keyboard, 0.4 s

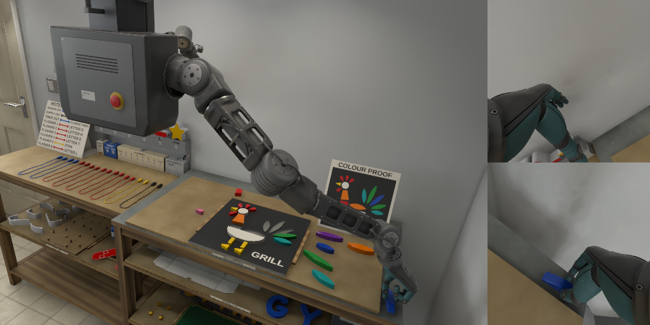R 490 712 742, -16 99 6, 92 17 -35, 5, tips 15 32 124, 17 60 126, 7 43 71, -10 40 63. L -186 256 1506, 0 100 0, -41 0 -91, 96, tips 15 12 123, 21 -106 124, 4 -106 125, -13 -107 122. Base. Camera 737, 3 38 92, 100 -7 0

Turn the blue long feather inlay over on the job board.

R> r14 x5 index -1 -2 0 middle 0 0 -3 ring 0 0 -3
